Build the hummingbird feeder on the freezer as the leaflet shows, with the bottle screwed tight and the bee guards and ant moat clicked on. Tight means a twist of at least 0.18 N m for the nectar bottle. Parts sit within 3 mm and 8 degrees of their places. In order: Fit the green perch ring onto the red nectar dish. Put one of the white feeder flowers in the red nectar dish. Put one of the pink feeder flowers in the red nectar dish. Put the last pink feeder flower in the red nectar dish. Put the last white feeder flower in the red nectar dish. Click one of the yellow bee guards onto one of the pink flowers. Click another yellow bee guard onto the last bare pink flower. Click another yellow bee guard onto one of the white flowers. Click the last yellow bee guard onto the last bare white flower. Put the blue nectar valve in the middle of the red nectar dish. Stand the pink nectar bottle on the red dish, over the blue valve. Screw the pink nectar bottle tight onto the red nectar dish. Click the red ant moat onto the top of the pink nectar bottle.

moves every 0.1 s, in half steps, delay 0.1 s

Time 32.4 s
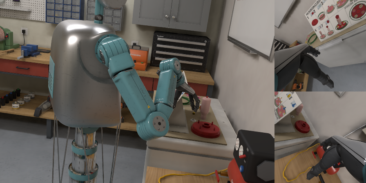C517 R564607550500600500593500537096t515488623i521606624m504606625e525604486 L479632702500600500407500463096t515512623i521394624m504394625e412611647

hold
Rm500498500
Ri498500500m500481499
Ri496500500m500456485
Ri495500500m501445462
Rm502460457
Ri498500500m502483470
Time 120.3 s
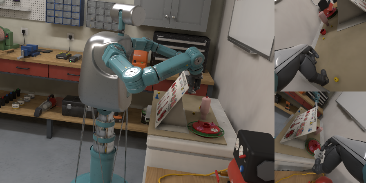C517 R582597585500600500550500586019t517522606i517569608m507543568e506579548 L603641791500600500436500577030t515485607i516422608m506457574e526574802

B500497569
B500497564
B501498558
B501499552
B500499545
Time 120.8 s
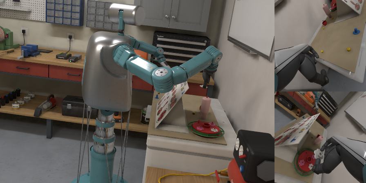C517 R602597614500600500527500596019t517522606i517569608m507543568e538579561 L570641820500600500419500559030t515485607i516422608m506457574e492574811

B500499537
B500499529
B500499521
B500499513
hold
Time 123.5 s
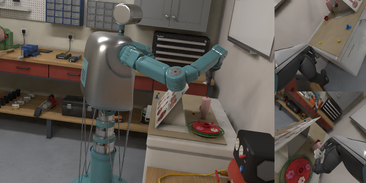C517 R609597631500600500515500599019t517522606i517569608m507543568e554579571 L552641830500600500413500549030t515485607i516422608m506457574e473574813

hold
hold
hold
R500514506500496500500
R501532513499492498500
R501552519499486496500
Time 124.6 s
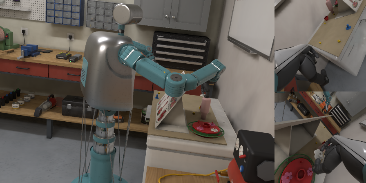C517 R609620637505600501494500600019t517522606i517569608m507543568e555587574 L552641830500600500413499549030t515485607i516422608m506457574e473574813

R498596507500476496500
R500594504502476495500
R501588502502476493500
R500580500500480496500e502524516
R500560500500484496500
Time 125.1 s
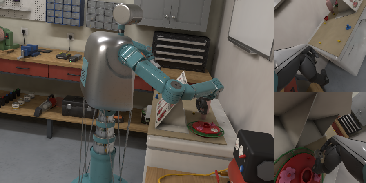C517 R609644639509600503472500596019t517522606i517569608m507543568e554597579 L552641830500600500413499549030t515485607i516422608m506457574e473574813

R500540500501490497500
R498522501499494498500
hold
hold
hold
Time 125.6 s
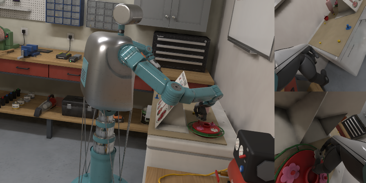C517 R609652639511599504466500594019t517522606i517569608m507543568e554600581 L552641830500600500413500549030t515485607i516422608m506457574e473574813

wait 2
R502502499500502500500
R502504499501504502500
R500506500501504502500
R500508500500504500500
R500510500
R500510500
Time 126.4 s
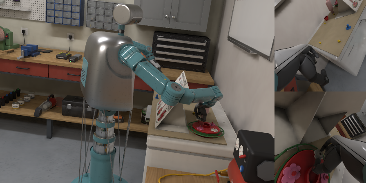C517 R609653639510599504468500595019t517522606i517569608m507543568e554600581 L552641830500600500413499549030t515485607i516422608m506457574e473574813

R500512500
R500512500
R500512500
R499514498
R499512498
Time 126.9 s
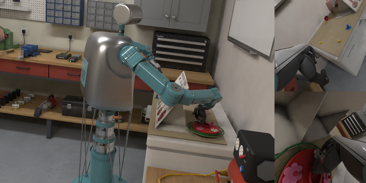C517 R609656639511599504469500595019t517522606i517569608m507543568e554601581 L552641830500600500413500549030t515485607i516422608m506457574e473574813

R500512500
R500500500
hold
hold
hold
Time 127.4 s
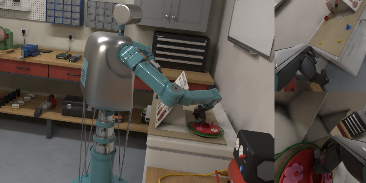C517 R609657639511599503469500595019t517522606i517569608m507543568e554602581 L552641830500600500413499549030t515485607i516422608m506457574e473574813

R500500500
hold
R500502500t501503500i501495498m500501499
R500508500t501505500i501493497m500501498
R500512500m500500497
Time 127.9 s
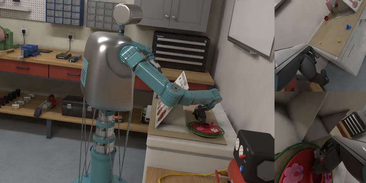C517 R609657639511599504469500595019t517522606i517569608m506544567e554602581 L552641830500600500413500549030t515485607i516422608m506457574e473574813

R500500500t500505499i501492497m500500497
Rt500507498
Rm500501498
hold
Ri502491496
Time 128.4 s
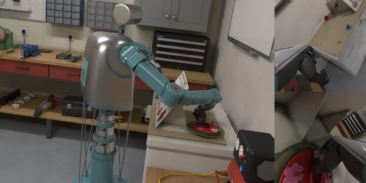C517 R609657639511599503469500595018t517523607i517569608m507545563e554602582 L552641830500600500413500549030t515485607i516422608m506457574e473574813

hold
Rt500506498i501492496
Rt500503499i500496498 L503500490t501495499i501505500
Rt500499500i499500500 L508502476500502500500
Ri500501500 L514506454500504500500i501505500
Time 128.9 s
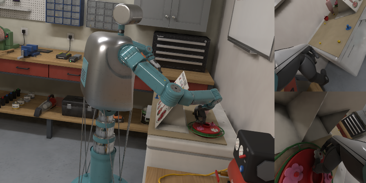C517 R609657639511599504469500595019t517523607i517569608m507545563e554602582 L553641829500600500413499549027t516482607i516424608m506457574e473574813

Rt500498500i500502500 L520510434500506500500t501496500i501505500
R500490500t500497500i500503500 L524512418500508500500i500503500
R500474500t500496500i500504500 L527514408500508500500i500502500
R502452499501508502500t498496500 L528518406499508498500t500498500e518498497
R502432499499518503500t499499500i499503500m500499504 L528526406497508499500t500501499i500502499e528500495
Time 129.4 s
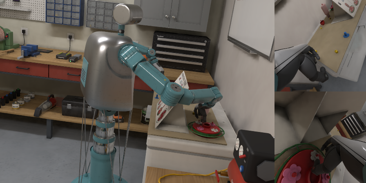C517 R609653639510599504469500595025t517519607i517573608m507545563e554601581 L559645809500600501416499554019t517477607i517430608m506457574e473574813

R506416500499524503500m500498507 L524538418498508501500t500499499i501504499m500500498
R510408498500526504500m500498507 L519552437500506500500t500499500i500499500m500500501
R518404497500528506500m500500506 L513554461499506498500i500498501m500500501
R526406496500530506500m500501504 L505548481
R541412495500530504500m500501503 L502530493500502500500
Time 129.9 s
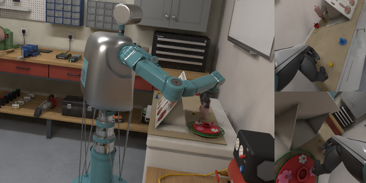C517 R612630638507600501492500600026t516518607i516575608m507543572e555593577 L564656792500600500419500559017t517476606i517430608m506457574e481577811

R553420492500528504500 L499512498
R567430489502528506500
R577440488502528506500
R579450489500528504500
R577458488499526503500
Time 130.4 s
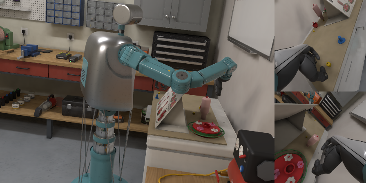C517 R629610636502600501519499598026t516518607i516575608m506544574e563585584 L564659792500600500420500560018t517476607i517430608m506457574e482579810

R563466491501522502500
R547476493500516500500 L500500500
R528488495498510501500
R512496498
R502500499499500498500
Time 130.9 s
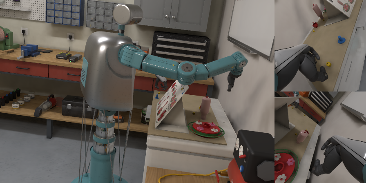C517 R641604634499600500534500594026t516518607i516575608m506544574e570577596 L564659792500600500420500560018t517476607i517430608m506457574e482579810

hold
hold
L500502500
L493510494
L487518488
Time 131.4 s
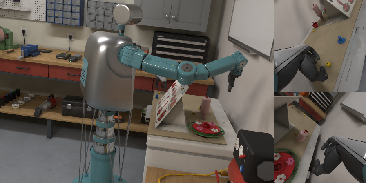C517 R641604634500600500534500594026t516518607i516575608m506544574e570577596 L564659792500600500420500560018t517476607i517430608m506457574e482579810

L487526490
L493532492
L499528496
L500520500
hold
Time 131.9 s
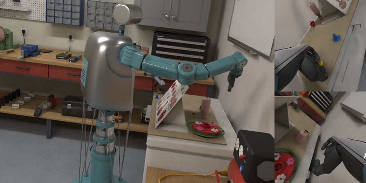C517 R641604634500600500534500594026t516518607i516575608m506544574e570577596 L562666789500600500420500560018t517476607i517430608m506457574e482582810

L500502500
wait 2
Lt501495500i500505500
hold
Li500505500
Li501505500
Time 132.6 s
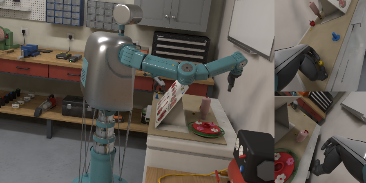C517 R641604634500600500534500594026t516518607i516575608m506544574e570577596 L562667789500600500420500560012t517473607i517433608m506457574e483583810

Lt500499500i501505500
Lt500498500i501505500
Lt500497500i500505500
Lt500496500i500505500
Lt500501499i500501499
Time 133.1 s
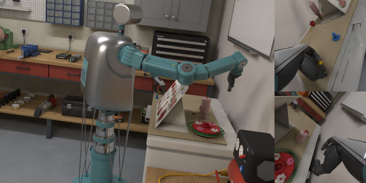C517 R641604634500600500534500594026t516518607i516575608m506544574e570577596 L562667789500600500420500560006t518469607i518440608m506457574e483583810

Lt500498498i501504497m500500498
Lt501493496i502507495m500500497
Lt501490496i502508496m500500497
L500496500m500500497
L500486500t500491496i501511495m500500497
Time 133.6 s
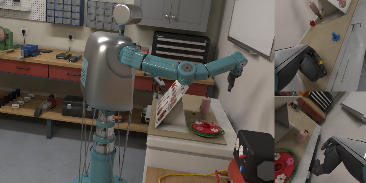C517 R641604634500600500534500594026t516518607i516575608m506544574e570577596 L562667790500600500420500560004t518468606i519441608m506456572e483583810

L500470500m500500497e493478505
L501454502500498500500m500500497e492468507
L504432505
L507412508500496500500t501491495m500500497
L516402519500494500500
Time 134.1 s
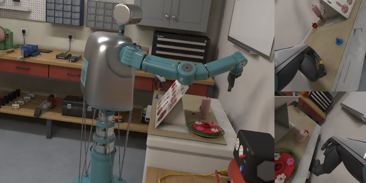C517 R641604634500600500534500594026t516518607i516575608m506544574e570577596 L562657790500600500419500559003t518467607i518442609m506456567e480577811

L525404531m500500497
L539412545498496501500
L550426558500496500500
L556440566500496500500m500499499e550480485
L556452566500496500500
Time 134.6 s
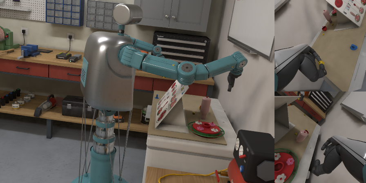C517 R641604634500600500534500594026t516518607i516575608m506544574e570577596 L570633800500600500417500555003t518467607i518442609m507456564e482570811

L548462558500496500500
L536476544
L523486527502498499500
L510494513
L501498504
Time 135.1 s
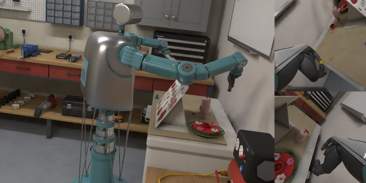C517 R641604634500600500534500594026t516518607i516575608m506544574e570576596 L581624813500600499415501553004t518467607i518442609m506455563e496568806

hold
hold
B500500498
B500500492
B500501483
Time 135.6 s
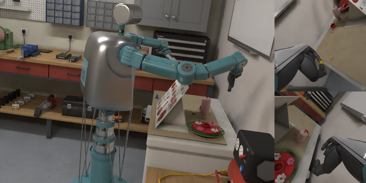C517 R641604633500600500534500594026t516518607i516575608m506544574e570576595 L582624813500600500415500553004t518467607i518442609m506455563e496568806

B500501474
B500501466
B499501458
B499502451
B500502444
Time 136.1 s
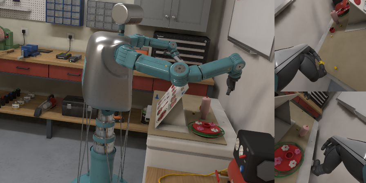C517 R634604612500600500546500589026t516518607i516575608m506544574e560576585 L598624798500600500423500564004t518467607i518442609m506455563e510568802

B500502438
B499503433
B499503429
B500503425
B500503422
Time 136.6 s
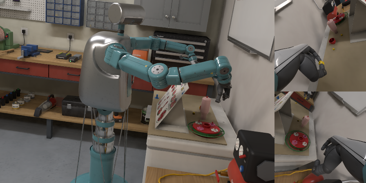C517 R611604573501600500567499574026t516518607i516575608m506544574e534576567 L624623762500600500442500581004t518467607i518442609m506455563e539568790

B499503421
B499503421
B499503421
B500503422
Lt499491496i502511493 B500502425
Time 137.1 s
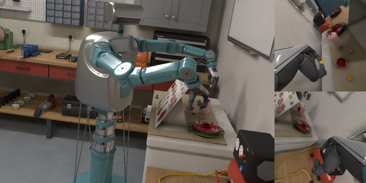C517 R572604536501600500586499550026t516518607i516575608m506544574e497576554 L642623713500600500469500595004t518467607i518442609m506455563e570568764

B500502428
B499502432
B499503438
B499502444
B500502450
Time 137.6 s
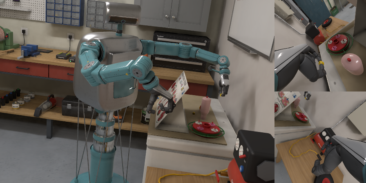C517 R531604515501600500597499526026t516518607i516575608m506544574e462576552 L645623667500600500495500600004t517467607i518442608m506455563e589568735

B500502457
B500501465
B500501473
B500501482
B500500491
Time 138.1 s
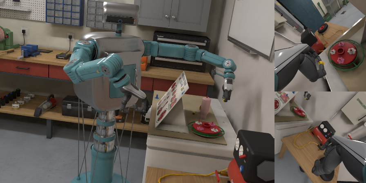C517 R507604509501600500599499512026t516518607i516575608m506544574e443576555 L642623643500600500509500600004t517467607i518442608m506455563e596568716

hold
hold
hold
hold
hold
E507500
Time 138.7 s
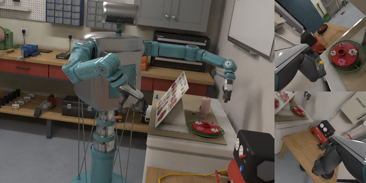C517 R506604508500600500599500511026t516518607i516575608m506544574e441576556 L641624641500600500510500599004t517467607i518442608m506455563e597568715

E525501
E554503
E585505
E614507
E636508
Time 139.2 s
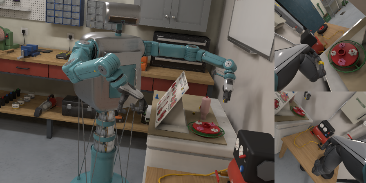C517 R506604508500600500599500511026t516518607i516575608m506544574e441576556 L641624641500600500510500599004t517467607i518442608m506455563e597568715

E650508
E655509
E650509
E636508
E614506
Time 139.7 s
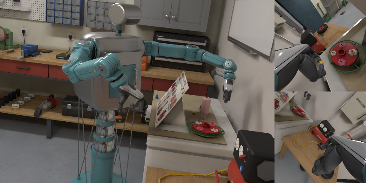C517 R506604508500600500599500511026t516518607i516575608m506544574e441576556 L641624641500600500510500599004t517467607i518442608m506455563e597568715

E584505
E550503
hold
hold
Lt502492496
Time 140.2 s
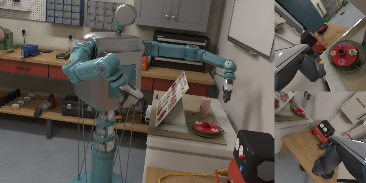C517 R506604508500600500599500511026t516518607i516575608m506544574e441576556 L641624641500600500510500599004t517467607i518442608m506455563e597568715

hold
hold
hold
L484504489
L465508477
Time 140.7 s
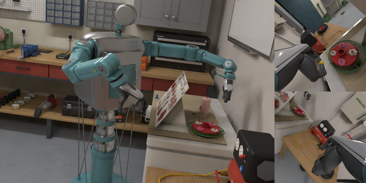C517 R506604508500600500599500511026t516518607i516575608m506544574e441576556 L641624641500600500510500599004t518467607i518442608m506455563e597568715

L446514462
L430520451
L418526441e500496494
L412530439e501496482
L416542441e501500470
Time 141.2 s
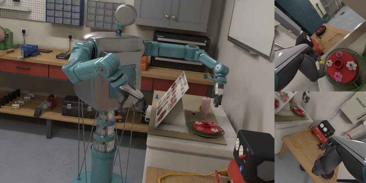C517 R506604508500600500599500511026t516518607i516575608m506544574e441576556 L624629629500600500510500599004t518467607i518442608m506455563e597568715

L424556447
L442572460
L461582473
L479572487500502500500
L492552494
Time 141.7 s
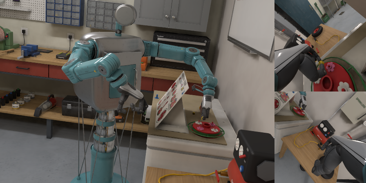C517 R506604508500600500599500511026t516518607i516575608m506544574e441576556 L608646618500600500510500599004t518467607i518442608m506455563e596572707

L498528498
hold
hold
hold
L502502500t501486492i504516489
L502506500t501481489i504520486
